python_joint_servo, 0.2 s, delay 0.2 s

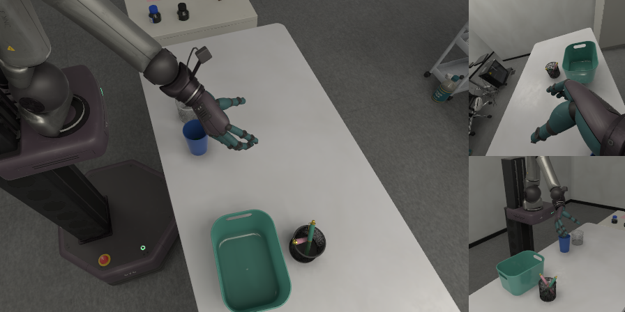R joints 20 13 4 133 54 -27 42, 494 -175 947, 81 6 -58, -8 -97 -22, 96, tips 15 -8 124, 21 102 125, 4 103 125, -13 103 122, -28 100 104. Torso joints 614. Camera 312 -598 1574, 17 47 -87, 95 -32 2
arm.servo_j([0.342, 0.231, 0.075, 2.315, 0.945, -0.472, 0.733])
arm.gripper.move(0.096)
arm.move_thumb(0.015, -0.008, 0.124)
arm.move_index(0.021, 0.102, 0.125)
arm.move_middle(0.004, 0.103, 0.125)
arm.move_ring(-0.013, 0.103, 0.122)
arm.move_little(-0.028, 0.100, 0.104)
torso.move(0.614)

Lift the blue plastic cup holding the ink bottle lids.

arm.servo_j([0.080, 0.223, 0.148, 2.367, 1.620, -0.808, 0.315])
arm.move_thumb(0.015, -0.009, 0.124)
arm.move_index(0.021, 0.102, 0.126)
arm.move_little(-0.028, 0.102, 0.104)
